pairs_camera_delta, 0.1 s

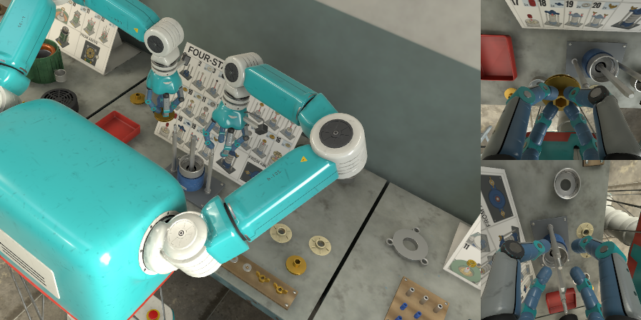R -44 -36 1094, -24 74 63, -96 -10 -25, 38, tips 0 -26 123, 26 0 124, 0 26 123, -25 0 123. L -196 -132 1151, -12 67 74, 96 -9 25, 14, tips 0 14 122, 13 0 122, 0 -14 122, -14 0 122. Base. Camera 1004, 13 -67 -74

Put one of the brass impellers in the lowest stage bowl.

R: position x=+10 y=+51 z=+7 rotation rx=+1.7 ry=+4.3 rz=+0.5 grip=+1 thumb thumb_x=+0 thumb_y=+0 thumb_z=+0 index index_x=+0 index_y=+0 index_z=+0 middle middle_x=+0 middle_y=+0 middle_z=+0 ring ring_x=+0 ring_y=+0 ring_z=+0 | L: position x=+37 y=+10 z=-27 rotation rx=+0.3 ry=+0.6 rz=+0.9 grip=-13 thumb thumb_x=+0 thumb_y=-4 thumb_z=-2 index index_x=-6 index_y=+0 index_z=-3 middle middle_x=+0 middle_y=+6 middle_z=-3 ring ring_x=+6 ring_y=+0 ring_z=-3 | base forward=+0 left=+0 turn_left=+0.0
